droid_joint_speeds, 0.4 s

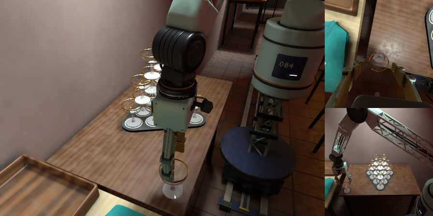R joints 21 58 89 0 33 64, 838 -311 145, 0 0 -100, -100 -8 0, 106. Torso joints 244. Base. Camera 1268 -163 647, -75 -33 -57, -40 92 0

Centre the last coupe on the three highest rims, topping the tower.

[0.00, 0.07, -0.01, 0.00, -0.06, 0.00, 0.40, 0.000, 0.000, 0.000, 0.000]
